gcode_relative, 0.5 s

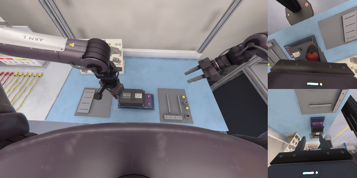R 447 -326 263, 0 67 -75, -100 0 1, 48. L 349 105 227, 0 0 -100, 48 88 0, 33. Base. Head 0 60. Camera 122 -2 691, 49 0 -87, 0 -100 0

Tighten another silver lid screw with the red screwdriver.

T2 G91 G1 X0.2 Y0.1 Z-6.1 A0.0 B0.0 C-45.0 S0.0
